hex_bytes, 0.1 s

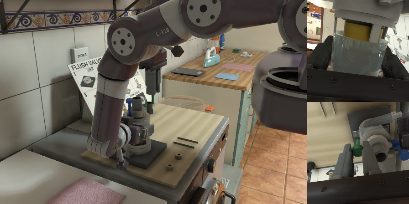R 3 260 809, 1 100 0, -46 0 -89, 20. L -45 383 791, 33 25 91, -94 0 34, 84. Base. Camera 1339, 1 35 94, 100 -2 0

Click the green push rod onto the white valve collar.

7927F980C800800800FEF80080080080080080033B800800800
